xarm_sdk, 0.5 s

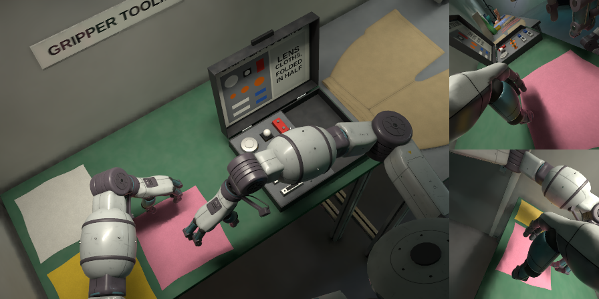R 482 380 140, -1 0 -100, -17 99 0, 92, tips 22 1 153, 30 114 155, 6 115 154. L 649 508 56, -1 0 -100, -25 97 0, 55, tips 21 -20 153, 30 -96 155, 6 -96 155. Base. Camera -17 433 1490, 48 -10 -87, -27 -96 -4
right.set_servo_cartesian([482.1, 380.1, 140.4, -179.8, -0.3, -170.2])
right.set_gripper_position(660)
right.move_thumb(21.7, 1.4, 153.2)
right.move_index(29.7, 114.0, 154.9)
right.move_middle(5.9, 114.5, 154.4)
left.set_servo_cartesian([648.6, 507.8, 55.7, 179.8, -0.3, -165.4])
left.set_gripper_position(395)
left.move_thumb(21.4, -20.4, 153.3)
left.move_index(30.0, -95.8, 154.6)
left.move_middle(5.9, -96.3, 154.5)
base.move(0.0, 0.0, 0.0)

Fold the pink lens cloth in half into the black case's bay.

right.set_servo_cartesian([466.1, 422.6, 109.7, -180.2, 0.0, -167.9])
right.set_gripper_position(455)
right.move_thumb(21.7, 17.0, 153.2)
right.move_index(29.7, 99.6, 154.9)
right.move_middle(5.9, 100.1, 154.5)
left.set_servo_cartesian([648.9, 508.9, 45.0, 179.7, -0.3, -165.4])
left.set_gripper_position(399)
left.move_thumb(21.4, -19.8, 153.3)
left.move_index(30.1, -96.0, 154.6)
left.move_middle(5.8, -96.2, 154.7)
base.move(0.0, -0.1, 0.0)
